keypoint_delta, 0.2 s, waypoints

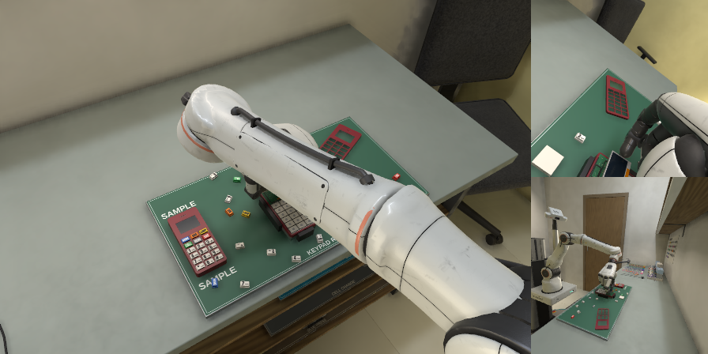R 54 635 504, 2 100 4, 83 -4 55, 21, tips 24 37 155, 24 95 157, 9 63 92, -14 60 81, -31 59 74. Base. Camera 688, 3 77 63, 100 -5 0

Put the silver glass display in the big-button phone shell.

R498515497515500505490501486t500505499i501496498m500500500r500500500l501499501 B499500500
